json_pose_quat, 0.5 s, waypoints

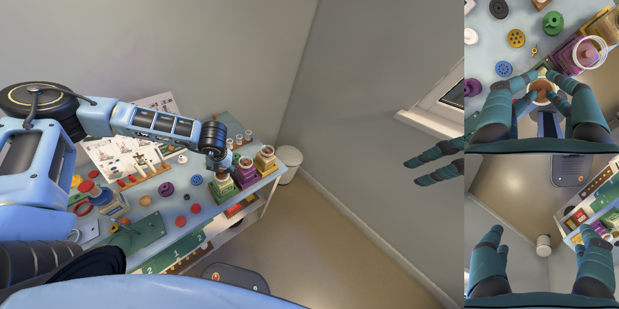R 343 -336 413, 0 0 -100, 0 100 0, 112, tips 19 -66 131, 19 66 131, -19 66 131, -19 -66 131. L 453 124 161, 31 3 -95, 9 -100 0, 10, tips 19 13 131, 19 -13 131, -19 -14 131, -19 14 131. Base. Head 12 50. Camera 129 15 636, 63 14 -77, 21 -98 0
{"right": {"position": [0.343, -0.336, 0.413], "rotation": [0.001, 0.000, 1.000, 0.000], "gripper": 0.112, "thumb": [0.019, -0.066, 0.131], "index": [0.019, 0.066, 0.131], "middle": [-0.019, 0.066, 0.131], "ring": [-0.019, -0.066, 0.131]}, "left": {"position": [0.453, 0.124, 0.161], "rotation": [0.006, -0.987, -0.044, -0.157], "gripper": 0.010, "thumb": [0.019, 0.013, 0.131], "index": [0.019, -0.013, 0.131], "middle": [-0.019, -0.014, 0.131], "ring": [-0.019, 0.014, 0.131]}, "base": [0.000, 0.000, 0.000], "head": [0.211, 0.871]}

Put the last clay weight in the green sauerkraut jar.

{"right": {"position": [0.342, -0.335, 0.413], "rotation": [0.000, 0.000, 1.000, 0.001]}, "left": {"position": [0.453, 0.124, 0.143], "rotation": [0.009, -0.987, -0.043, -0.157], "gripper": 0.011, "thumb": [0.019, 0.014, 0.131], "index": [0.019, -0.014, 0.131], "middle": [-0.019, -0.006, 0.128], "ring": [-0.019, 0.006, 0.128]}, "head": [0.213, 0.872]}
